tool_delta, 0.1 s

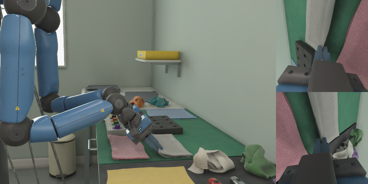R 76 349 953, 67 73 12, 72 -68 13, 5. L 43 351 1137, 67 73 13, -72 68 -13, 5. Base. Camera 1181, 0 15 99, 100 -1 0

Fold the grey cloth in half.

R500500501500500500515 L500500500500500500515 B500500500
